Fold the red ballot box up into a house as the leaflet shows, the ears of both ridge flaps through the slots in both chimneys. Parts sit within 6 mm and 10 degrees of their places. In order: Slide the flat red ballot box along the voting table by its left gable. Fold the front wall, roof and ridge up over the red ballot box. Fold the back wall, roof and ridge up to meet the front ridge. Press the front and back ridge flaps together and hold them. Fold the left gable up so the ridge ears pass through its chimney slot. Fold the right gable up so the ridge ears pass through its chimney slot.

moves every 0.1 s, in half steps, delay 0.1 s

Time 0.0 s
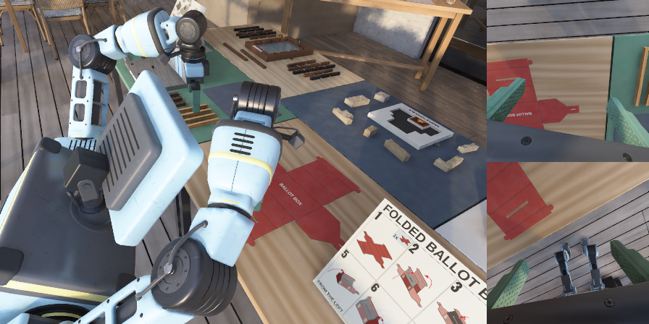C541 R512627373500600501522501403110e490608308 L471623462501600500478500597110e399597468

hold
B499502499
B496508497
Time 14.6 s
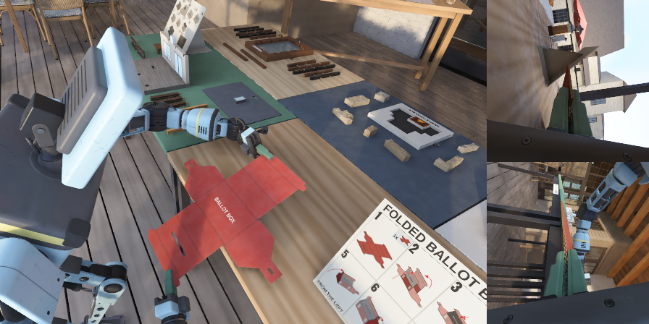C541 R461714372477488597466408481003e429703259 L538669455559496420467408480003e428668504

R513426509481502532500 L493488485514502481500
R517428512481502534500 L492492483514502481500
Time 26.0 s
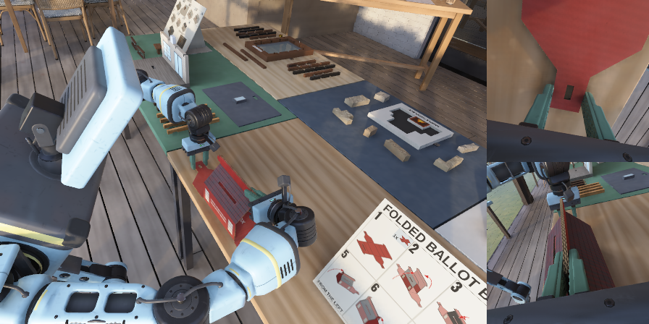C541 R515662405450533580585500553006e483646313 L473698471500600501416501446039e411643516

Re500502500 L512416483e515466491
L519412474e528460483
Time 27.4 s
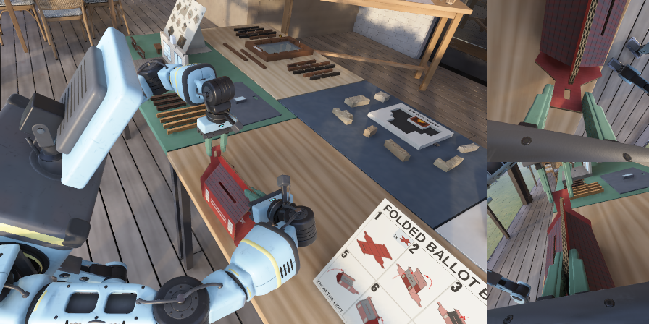C541 R515662406450534580585500553006e483647312 L490659445500600501416500446039e435623496

L505500494500500500490
L511498485
L516496475
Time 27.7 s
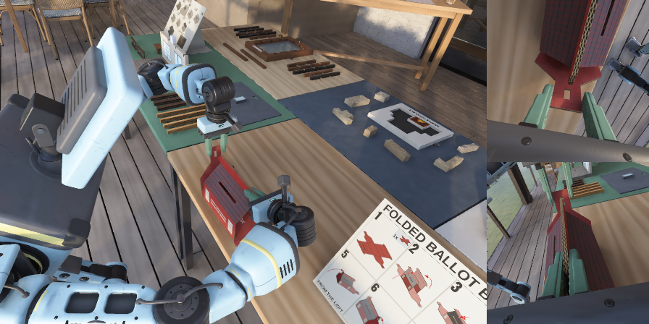C541 R515662406450534580585500553006e483647312 L490659445500600501416500446039e436623496

L519498472
L519500474
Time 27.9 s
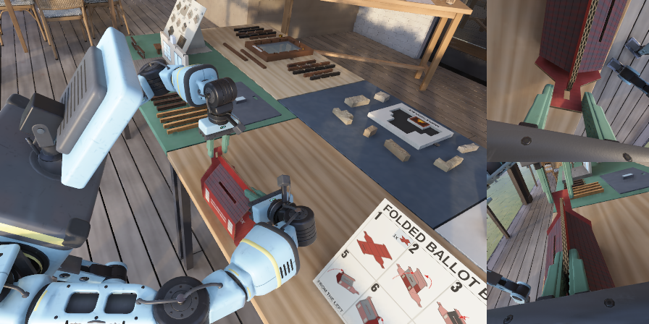C541 R515662406450534580585500553006e483647312 L492659442500600502416501446039e439622492

L516500475
L514502479
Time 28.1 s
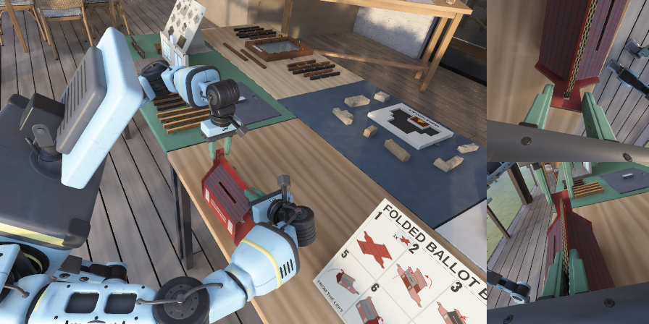C541 R515662406450534580585500553006e483647312 L493658440500600502416501446039e440622491

L511504485
L507504491
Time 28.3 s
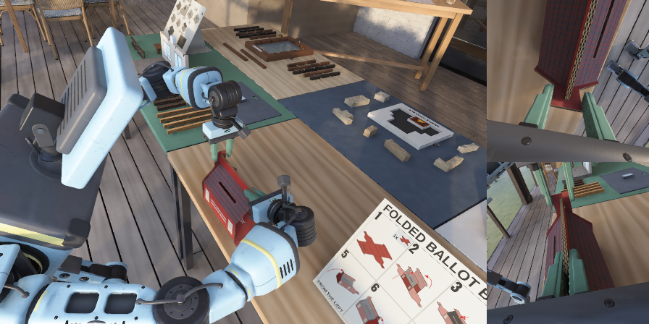C541 R515662406450534580585500553006e483647312 L495658438500600502416501446039e441622489

hold
R498504500 L502504496
